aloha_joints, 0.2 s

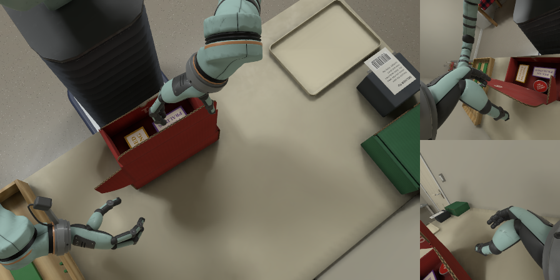R joints 49 51 -33 75 131 -59 28, 590 -180 197, -20 84 -50, 97 23 -1, 49, tips 13 9 104, 18 70 105, 3 70 105. L joints 83 21 -24 67 133 -134 -17, 532 13 329, 25 -1 -97, 50 86 12, 75, tips 13 5 104, 17 -83 105, 3 -83 105. Torso joints 277. Base. Camera 747 -100 966, -23 18 -96, 59 80 1
[1.457, 0.360, -0.414, 1.173, 2.315, -2.346, -0.303, 0.93, 0.013, 0.005, 0.104, 0.017, -0.083, 0.105, 0.003, -0.083, 0.105, 0.854, 0.896, -0.569, 1.305, 2.286, -1.026, 0.480, 0.61, 0.013, 0.009, 0.104, 0.018, 0.070, 0.105, 0.003, 0.070, 0.105, 0.277, 0.000, 0.000, 0.000]

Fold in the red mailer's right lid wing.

[1.383, 0.352, -0.411, 1.245, 2.265, -2.314, -0.322, 0.94, 0.013, 0.005, 0.104, 0.017, -0.083, 0.105, 0.003, -0.083, 0.105, 0.854, 0.896, -0.569, 1.305, 2.286, -1.026, 0.481, 0.61, 0.013, 0.008, 0.104, 0.018, 0.071, 0.105, 0.003, 0.070, 0.105, 0.277, 0.000, 0.000, 0.000]
